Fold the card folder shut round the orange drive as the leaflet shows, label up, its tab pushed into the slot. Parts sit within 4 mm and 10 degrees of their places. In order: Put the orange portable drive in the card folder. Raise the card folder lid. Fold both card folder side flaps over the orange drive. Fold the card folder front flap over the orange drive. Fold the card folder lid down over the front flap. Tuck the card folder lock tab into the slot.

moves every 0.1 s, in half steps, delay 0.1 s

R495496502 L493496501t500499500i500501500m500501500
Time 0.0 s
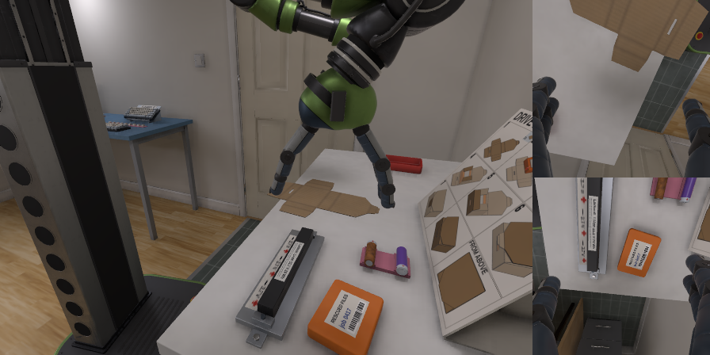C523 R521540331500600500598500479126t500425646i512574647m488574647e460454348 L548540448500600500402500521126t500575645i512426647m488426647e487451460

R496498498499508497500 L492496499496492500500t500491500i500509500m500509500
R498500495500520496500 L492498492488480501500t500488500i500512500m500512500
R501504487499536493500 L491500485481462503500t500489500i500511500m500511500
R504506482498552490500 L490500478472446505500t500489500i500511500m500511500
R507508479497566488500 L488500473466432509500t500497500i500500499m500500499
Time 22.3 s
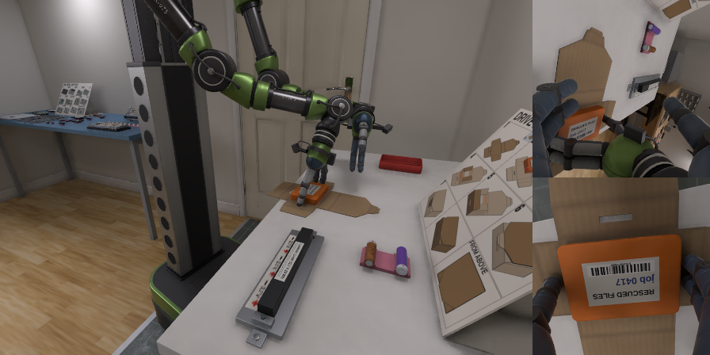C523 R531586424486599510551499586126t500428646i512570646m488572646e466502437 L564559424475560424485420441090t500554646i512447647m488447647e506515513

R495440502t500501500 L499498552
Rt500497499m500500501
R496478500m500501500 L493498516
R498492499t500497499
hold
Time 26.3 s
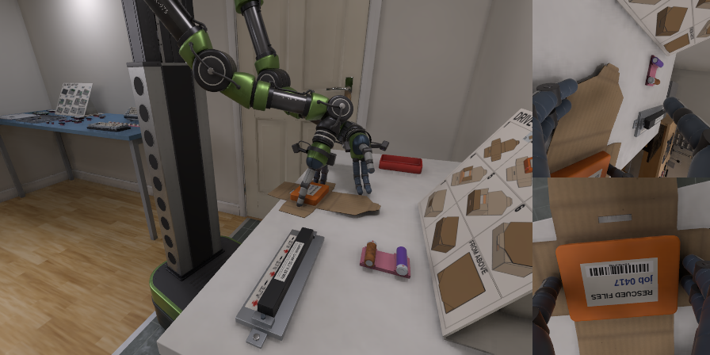C523 R531586424487599511552498585126t500427645i512570646m488571646e466502436 L568572414498557418485419443094t500554646i512447647m488440646e506514509

Rt500507503 L487480494499504506500m500521502
L487480494499506506500m500522501
Rt500508503m500499501 L487478494500508509500m500523501
L486478496501508512500m500524501
Rt500509503 L485476495501510512500m500524501
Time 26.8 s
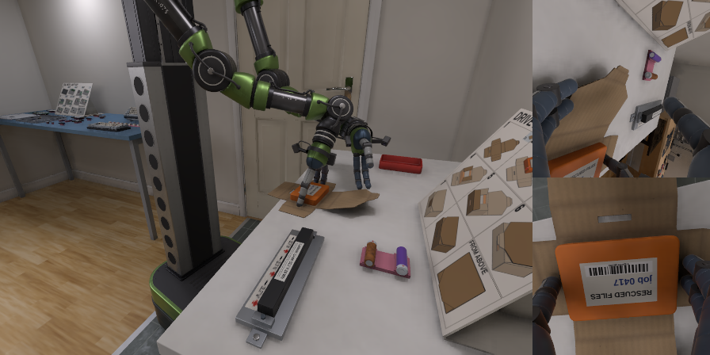C523 R531586424487599511552498585126t500427645i512570646m488570647e466502436 L567568414494559419485420443092t500554646i512447647m488442646e506515510

L484476497501512512500m500524501
Rt500509503 L481476498501512512500m500524500
L481476498501512512500m500524500
Rt500510503 L480476500501512512500m500524500
Rm500498501 L483476504502512510500m500499501
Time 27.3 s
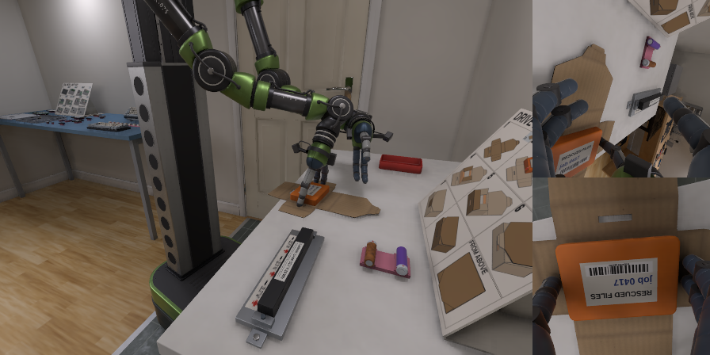C523 R531586424487599510552498585126t500427645i512570646m488571647e466502436 L564564414484560422485420441083t500554646i512447647m488462647e506514510

Rm500497501 L484476511502512510500m500485501
Rt500509503 L484478512503510508500m500482500
Rm500496501 L486478516502510505500
L503484534
R493516506m500495502 L522490554501504503500
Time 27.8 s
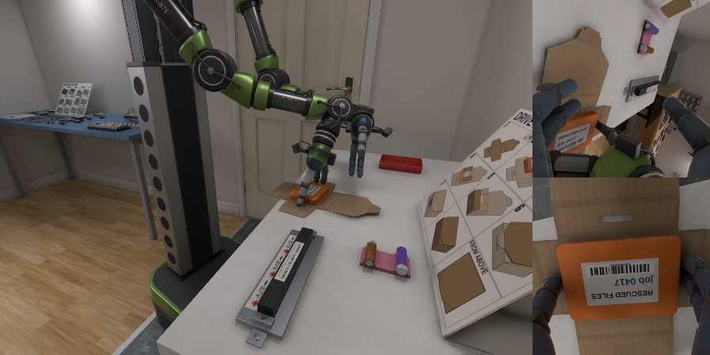C523 R531586424487599510552498585126t500428645i512570646m488572646e467502436 L561560416476561424485421441089t500554646i512447647m488450647e506514510

R493500506t500510503m500495502 L534496567
R493480506 L533500569m500499500
R493458506m500495502 L519500565
R495440502m500497501 L505498559
R496446500t500499500m500501499 L496498544
